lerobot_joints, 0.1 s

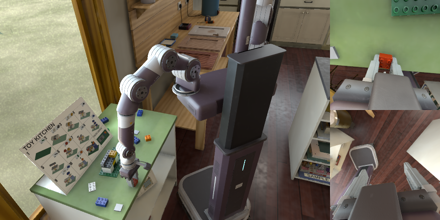R joints 46 12 17 125 0 26 -46, 261 -397 305, 0 0 -100, 0 -100 0, 94. L joints 108 56 47 65 -2 12 -66, -55 537 19, 0 -1 -100, 65 -76 0, 30. Torso joints 818. Base. Camera -754 634 945, 74 -30 -60, -41 -91 -5
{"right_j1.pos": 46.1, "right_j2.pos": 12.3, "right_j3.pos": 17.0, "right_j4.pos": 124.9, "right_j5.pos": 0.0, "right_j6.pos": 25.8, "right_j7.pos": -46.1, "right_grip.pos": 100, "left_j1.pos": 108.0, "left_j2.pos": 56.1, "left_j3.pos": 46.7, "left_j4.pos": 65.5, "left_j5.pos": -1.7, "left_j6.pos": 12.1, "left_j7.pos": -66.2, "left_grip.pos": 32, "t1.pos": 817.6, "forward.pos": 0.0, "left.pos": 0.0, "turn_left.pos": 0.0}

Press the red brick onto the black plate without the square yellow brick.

{"right_j1.pos": 46.1, "right_j2.pos": 12.3, "right_j3.pos": 17.0, "right_j4.pos": 124.9, "right_j5.pos": 0.0, "right_j6.pos": 25.9, "right_j7.pos": -46.1, "right_grip.pos": 100, "left_j1.pos": 107.9, "left_j2.pos": 55.2, "left_j3.pos": 46.8, "left_j4.pos": 66.1, "left_j5.pos": -1.6, "left_j6.pos": 12.3, "left_j7.pos": -66.1, "left_grip.pos": 0, "t1.pos": 817.6, "forward.pos": -0.1, "left.pos": 0.1, "turn_left.pos": 0.0}
